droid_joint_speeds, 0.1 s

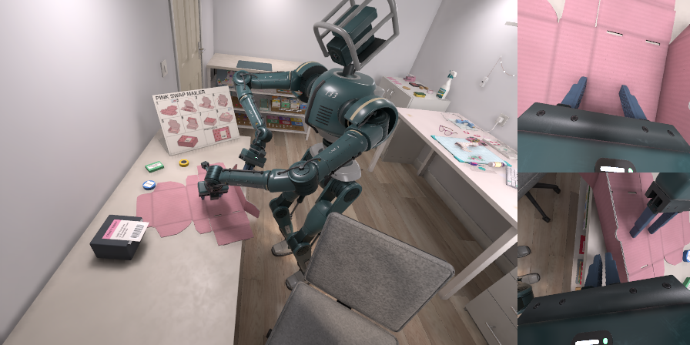R joints 85 23 -120 117 30 -54 26, 411 2 875, 48 33 -81, 86 0 50, 8. L joints 68 18 -87 56 100 -59 -62, 562 43 838, 0 -48 -88, -100 1 0, 60. Torso joints 442. Base. Camera 682 791 1551, -31 -73 -61, -94 32 10

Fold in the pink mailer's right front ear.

[0.24, 0.38, -0.01, -0.01, 2.05, 0.23, -1.18, 0.61, 0.00, 0.00, 0.00, 0.00, 0.00, 0.00, 0.01, 0.45, -0.002, 0.000, 0.000, 0.00]
